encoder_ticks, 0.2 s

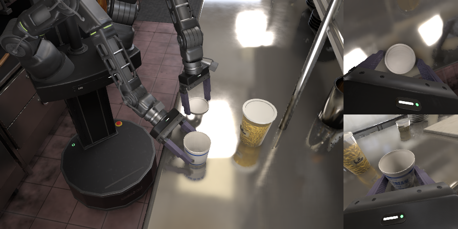R joints -51 64 -33 100 9 -32 8, 686 106 33, 85 31 -42, 34 -94 0, 76. L joints -21 22 -28 117 -21 30 20, 508 257 17, 21 4 -98, 18 -98 0, 101. Torso joints 595. Camera 1074 -244 728, -58 39 -72, 56 83 -1
1466,2778,1677,3191,2155,1679,2140,76,1813,2302,1724,3383,1813,2388,2276,101,595

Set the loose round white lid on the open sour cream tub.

1466,2777,1678,3192,2154,1678,2141,74,1815,2301,1725,3383,1814,2389,2274,98,595
